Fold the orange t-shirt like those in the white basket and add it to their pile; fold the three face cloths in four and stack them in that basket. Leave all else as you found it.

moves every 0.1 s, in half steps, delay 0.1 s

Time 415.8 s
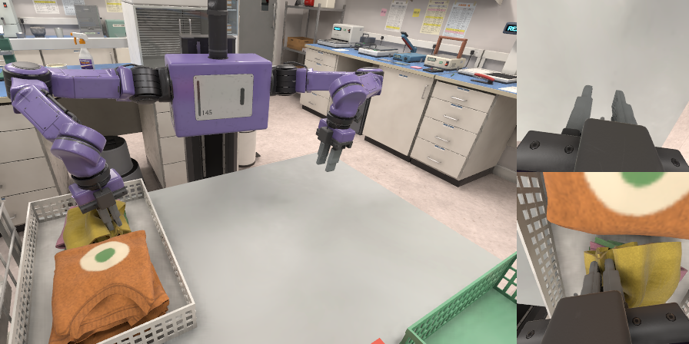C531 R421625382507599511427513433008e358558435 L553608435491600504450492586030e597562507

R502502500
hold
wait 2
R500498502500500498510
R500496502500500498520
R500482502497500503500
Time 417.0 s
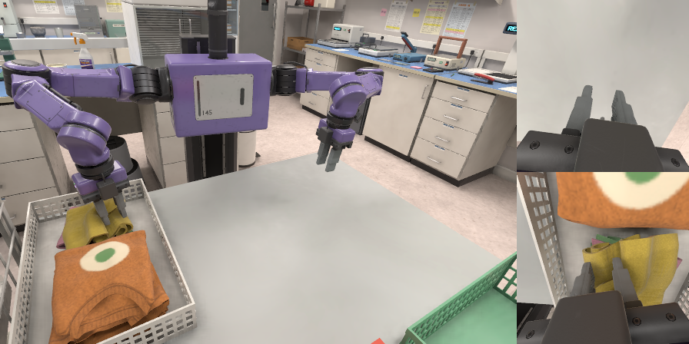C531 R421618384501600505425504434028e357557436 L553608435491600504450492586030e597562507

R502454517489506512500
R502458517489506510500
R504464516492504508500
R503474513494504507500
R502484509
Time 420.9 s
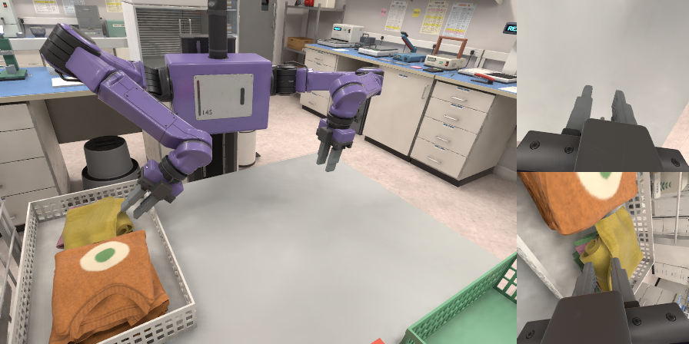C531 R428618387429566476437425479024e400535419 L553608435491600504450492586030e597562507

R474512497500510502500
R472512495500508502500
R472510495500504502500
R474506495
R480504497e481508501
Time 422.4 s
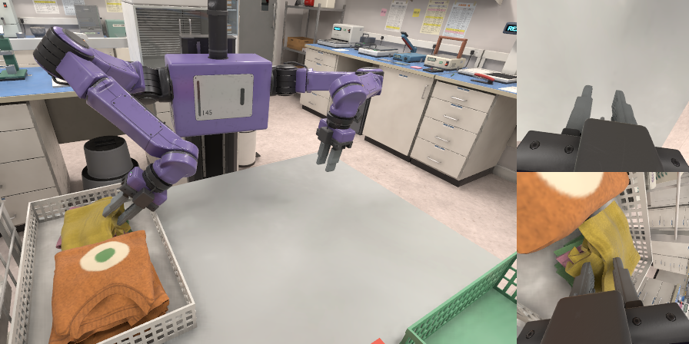C531 R418621385426565479438424483029e394537420 L553608435491600504450492586030e597562507

hold
hold
R498500500
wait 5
R500498500500500500490
R498498500500500500490
R498496500500500500490
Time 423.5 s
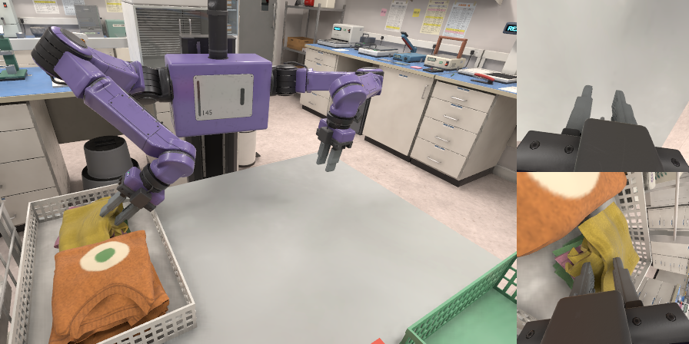C531 R417621384426565479438424483029e394537420 L553608435491600504450492586030e597562507

R496496499
hold
hold
R500500500500500500491
R500500500500500500491
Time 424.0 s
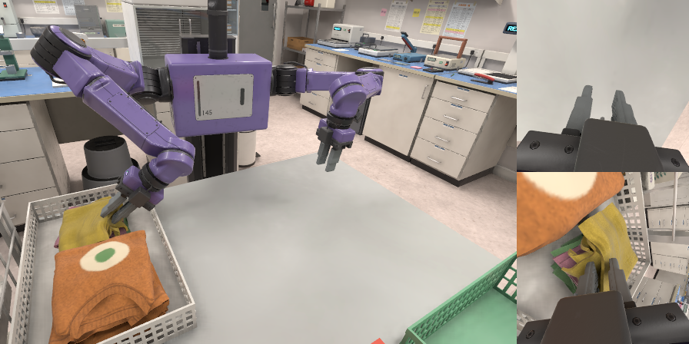C531 R417620384426565479438424483011e393536420 L553608435491600504450492586030e597562507

R500500500500500500494
R500500500500500500495
hold
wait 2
R500500500500500502490
hold
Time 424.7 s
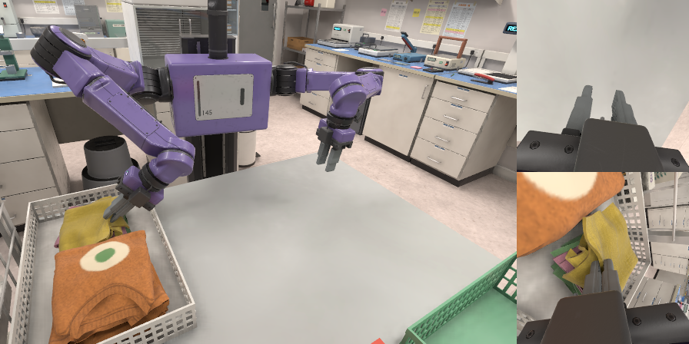C531 R417620384427565480438424483006e393536420 L553608435491600504450492586030e597562507

hold
R500500500500500500500
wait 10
R498498501
R498496501
R497492503500498500500
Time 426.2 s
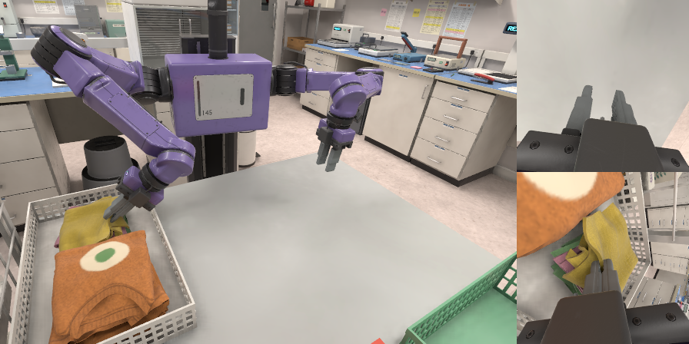C531 R417620384426565479438424483005e393536420 L553608435491600504450492586030e597562507

R499490504500496502500
R497488503
R498488501501496502500
R498490501e489500503
R498492501
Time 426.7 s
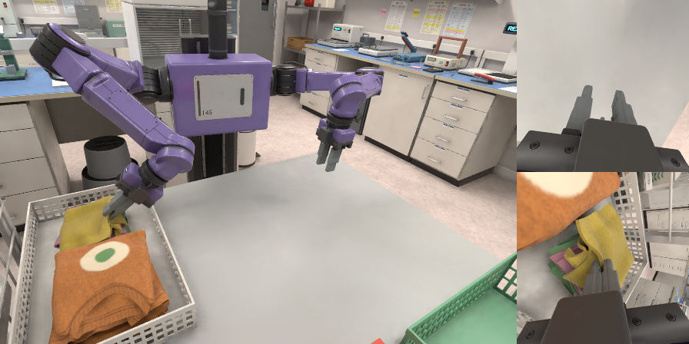C531 R417618385427564478438423482005e392535421 L553608435491600504450492586030e597562507

R500496502500498500500
hold
hold
hold
hold
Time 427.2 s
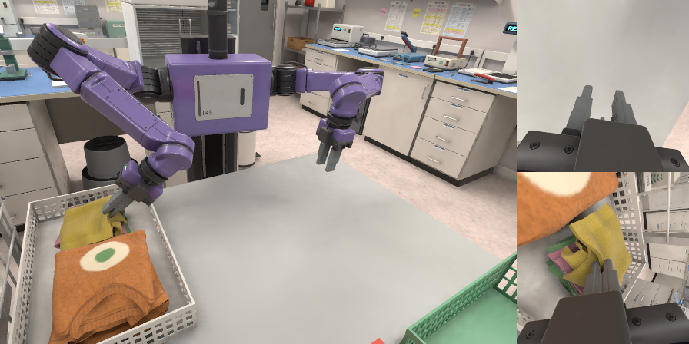C531 R416617385427564477439424481005e391535422 L553608435491600504450492586030e597562507

R497500497
R495502495
R492504492
R492506490
R490508489500500498500
R492510490
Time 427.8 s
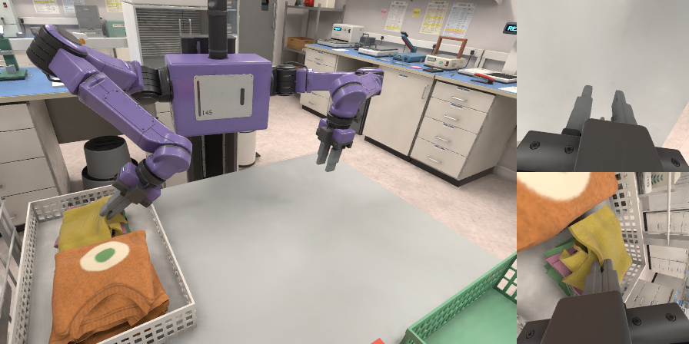C531 R415618383427564477438424481005e390536422 L553608435491600504450492586030e597562507

R492514490501498496500
R494514490501498496510
R496512493
R497508495500500498511
hold
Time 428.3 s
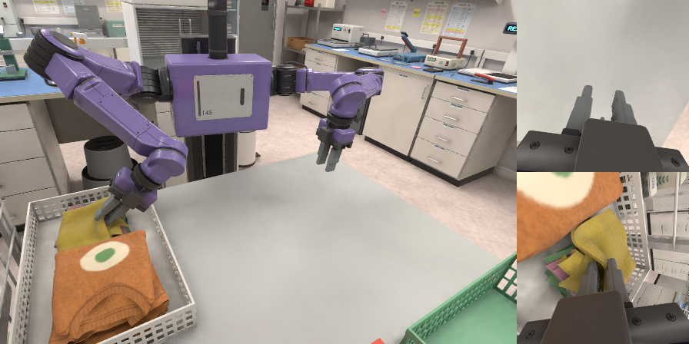C531 R414620381429566477437425480026e388538421 L553608435491600504450492586030e597562507

hold
R500502500
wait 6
R500498500
R500494502500500500496
R500488502
R501486504500500500496
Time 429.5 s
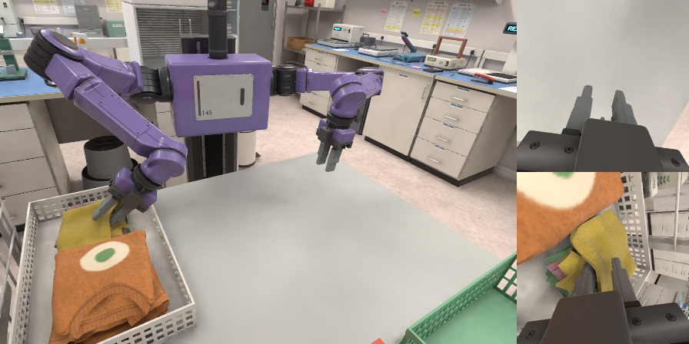C531 R414620382429567478437425480022e388538421 L553608435491600504450492586030e597562507

R501484504
R501482504500500498496
R501482504
R500482506500498500497e490496506
R500486506
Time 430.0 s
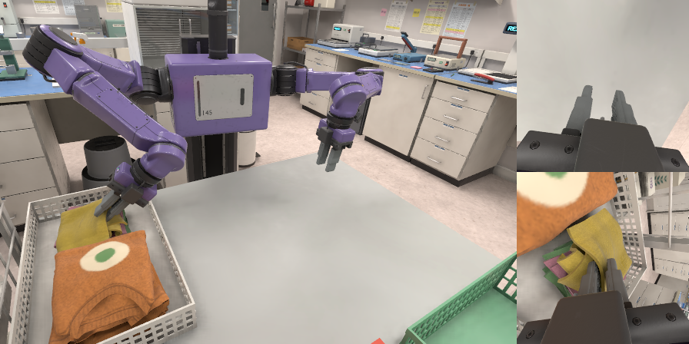C531 R414617382429567478436426480014e387536423 L553608435491600504450492586030e597562507

R501488504
hold
hold
hold
R500500500500500500489
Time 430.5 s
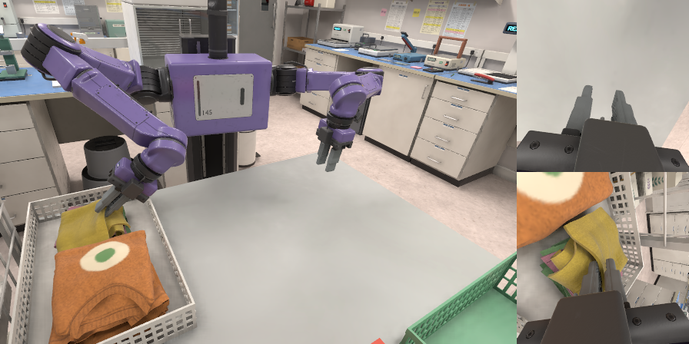C531 R414615383429567477437426479011e386536423 L553608435491600504450492586030e597562507

hold
hold
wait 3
R501500504500496500500
R504500509500492500500
R504500516500488500500
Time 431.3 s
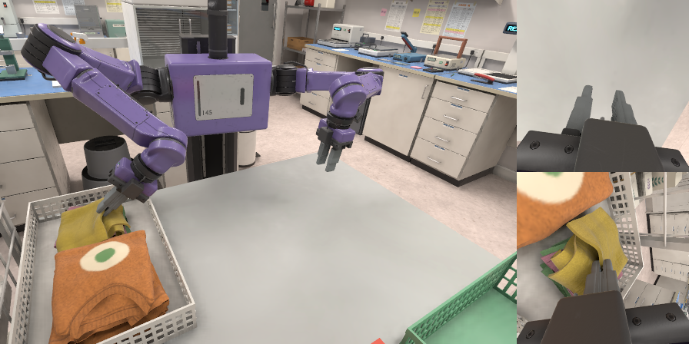C531 R415615383429567476437426479003e386536423 L553608435491600504450492586030e597562507

R506500518500486502500
R507500520500484502500
R509500521500482502500
R509502523500482502500
R509504523500482502500
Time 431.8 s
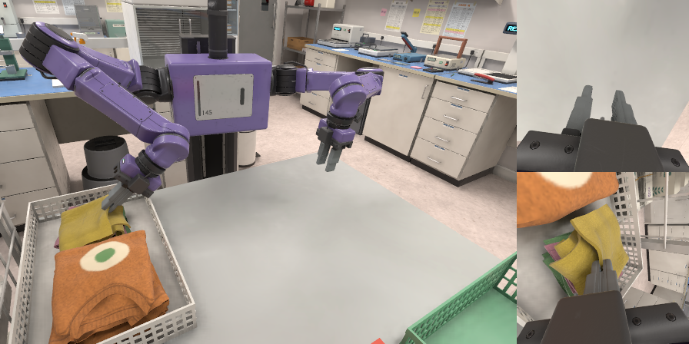C531 R416615387432566469440425473003e385535424 L553608435491600504450492586030e597562507

R507506522499482504500
R507510520500484502500
R508512518500484502500e495510497
R506516516500486502500
R505516512500488502500
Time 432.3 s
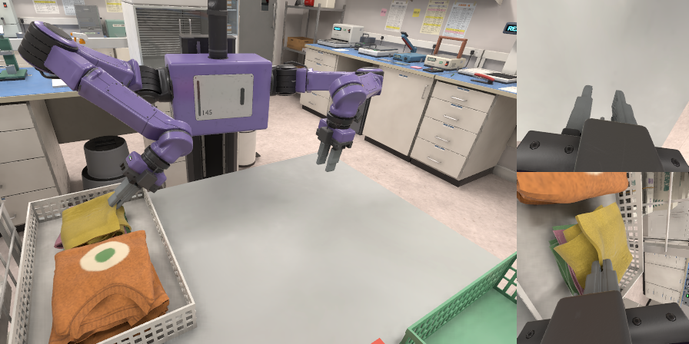C531 R418617391435565460445424466003e383536424 L553608435491600504450492586030e597562507

R504514507
R503508505502496500500
hold
hold
hold
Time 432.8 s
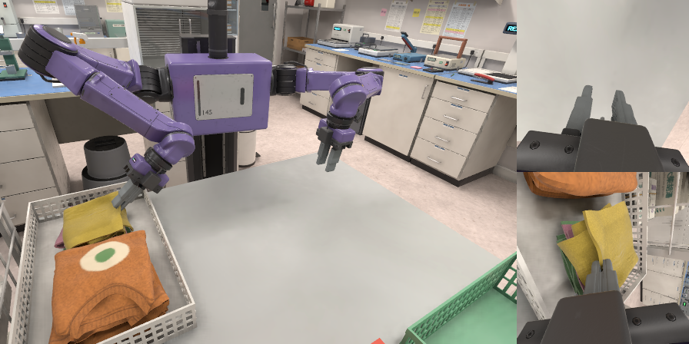C531 R418619393437564457447423463003e384537424 L553608435491600504450492586030e597562507

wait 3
R500500502500496500500
R499502504500492502500
R498502508498486501500
R498502508498484501500
R498502510497480503500
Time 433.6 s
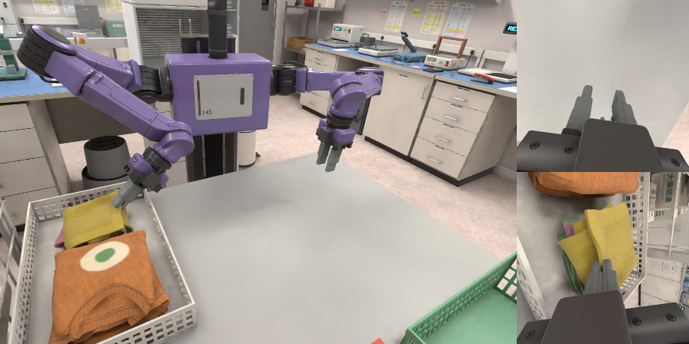C531 R418619394439564453450423461003e382537424 L553608435491600504450492586030e597562507

R498502510497480503500
R500502508497482503500e483512504
R500500506500488502500
R501500504
R500500502500496500500
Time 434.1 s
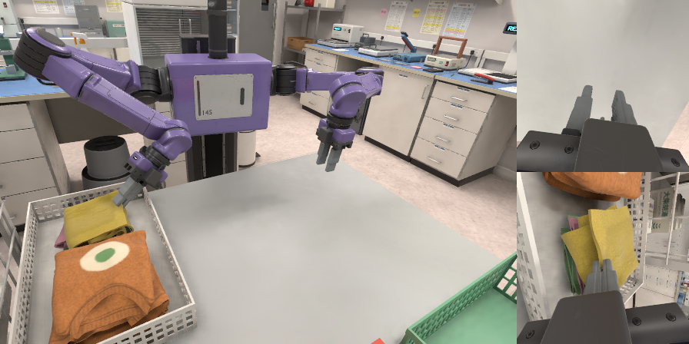C531 R418619395444562445455422457003e379539425 L553608435491600504450492586030e597562507

hold
hold
hold
R498498500500500500510
R497496497500500500511
